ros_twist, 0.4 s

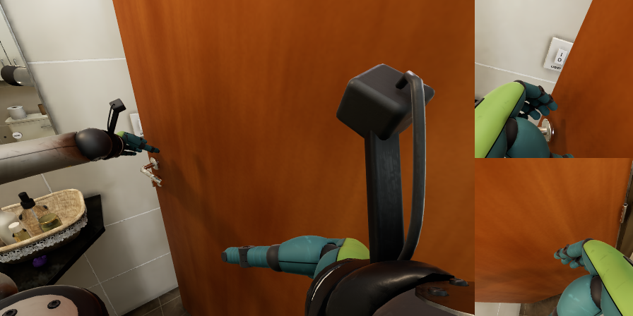R 270 140 1256, 9 79 -60, 84 -38 -38, 96, tips 15 -12 123, 21 106 124, 4 106 125, -13 107 122, -28 104 102. L 387 698 1160, 81 1 -58, 1 -100 1, 64, tips 15 -8 125, 21 -86 125, 4 -87 125, -12 -87 122, -27 -89 109. Camera 116 61 1477, 64 59 -50, 68 -74 0

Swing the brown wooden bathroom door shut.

right_twist: {linear: {x: 0.000, y: 0.000, z: 0.000}, angular: {x: 0.00, y: 0.00, z: 0.00}}
right_gripper: {position: 0.096}
right_thumb: {thumb_x: 0.000, thumb_y: 0.000, thumb_z: 0.000}
right_index: {index_x: 0.000, index_y: 0.000, index_z: 0.000}
right_middle: {middle_x: 0.000, middle_y: 0.000, middle_z: 0.000}
right_ring: {ring_x: 0.000, ring_y: 0.000, ring_z: 0.000}
right_little: {little_x: 0.000, little_y: 0.000, little_z: 0.000}
left_twist: {linear: {x: 0.142, y: 0.006, z: -0.006}, angular: {x: 0.02, y: -0.01, z: -0.11}}
left_gripper: {position: 0.064}
left_thumb: {thumb_x: 0.000, thumb_y: 0.000, thumb_z: 0.000}
left_index: {index_x: 0.000, index_y: 0.000, index_z: 0.000}
left_middle: {middle_x: 0.000, middle_y: 0.000, middle_z: 0.000}
left_ring: {ring_x: 0.000, ring_y: 0.000, ring_z: 0.000}
left_little: {little_x: 0.000, little_y: 0.000, little_z: 0.000}
